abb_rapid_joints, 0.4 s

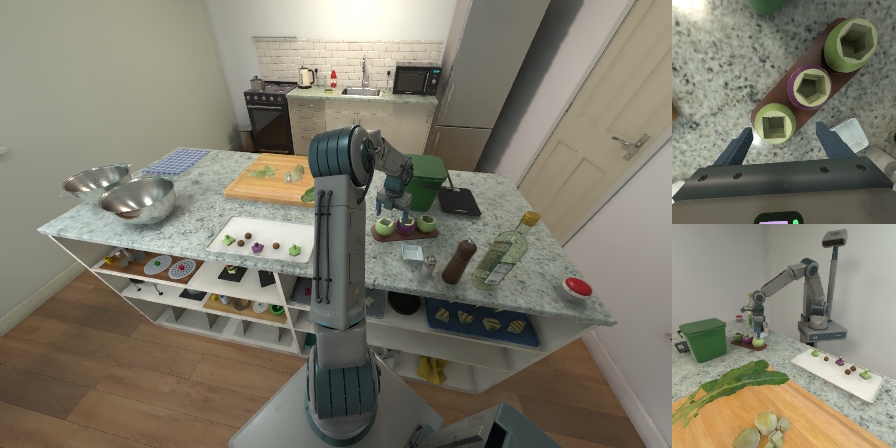R joints 40 35 -35 93 22 52 -1, 300 -511 92, 2 -12 -99, -99 -17 1, 90. Torso joints 530. Base. Head -45 42. Camera -17 91 639, 53 -52 -67, -70 -71 0
MoveAbsJ [39.5,35.0,-34.9,93.2,22.3,51.8,-0.7], vmax, fine, tool0;
g_MoveTo 89.8;
Set_torso [530.2];
Set_base [0.0,0.0,0.0];
Set_head [-44.6,41.8];

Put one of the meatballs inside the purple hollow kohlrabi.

MoveAbsJ [26.9,29.8,-34.9,101.7,19.1,49.8,7.9], vmax, fine, tool0;
